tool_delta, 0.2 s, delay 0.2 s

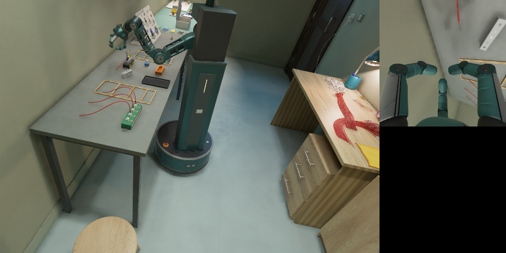R -413 622 1504, -47 88 -10, 61 24 -76, 26, tips 0 -21 137, 18 11 137, -18 10 137. Base. Camera 1620, 10 62 78, 99 -16 0

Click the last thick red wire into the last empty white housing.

R499501500500500500500t500500500i500500500m500500500 B535498425
